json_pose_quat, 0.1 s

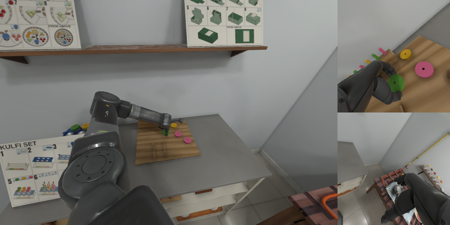R 352 -234 587, 0 0 -100, 100 0 0, 96, tips 15 -12 123, 21 106 124, 4 106 125, -13 107 122, -28 104 102. L 412 542 60, 0 0 -100, -53 -84 0, 48, tips 15 -15 124, 24 -78 125, 6 -78 125, -10 -40 60, -21 -40 54. Base. Head 50 35. Camera 48 69 662, 52 63 -58, 77 -64 0
{"right": {"position": [0.352, -0.234, 0.587], "rotation": [0.003, -0.707, -0.707, 0.000], "gripper": 0.096, "thumb": [0.015, -0.012, 0.123], "index": [0.021, 0.106, 0.124], "middle": [0.004, 0.106, 0.125], "ring": [-0.013, 0.107, 0.122], "little": [-0.028, 0.104, 0.102]}, "left": {"position": [0.412, 0.542, 0.060], "rotation": [0.001, -0.960, 0.278, 0.002], "gripper": 0.048, "thumb": [0.015, -0.015, 0.124], "index": [0.024, -0.078, 0.125], "middle": [0.006, -0.078, 0.125], "ring": [-0.010, -0.040, 0.060], "little": [-0.021, -0.040, 0.054]}, "base": [0.000, 0.000, 0.000], "head": [0.880, 0.619]}

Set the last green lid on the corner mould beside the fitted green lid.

{"right": {"position": [0.351, -0.233, 0.587], "rotation": [0.002, -0.707, -0.707, -0.001]}, "left": {"position": [0.365, 0.574, 0.075], "rotation": [-0.001, -0.976, 0.219, -0.002], "gripper": 0.033, "thumb": [0.015, -0.025, 0.123], "index": [0.023, -0.073, 0.125], "middle": [0.007, -0.074, 0.125], "ring": [-0.010, -0.040, 0.058], "little": [-0.021, -0.040, 0.053]}}
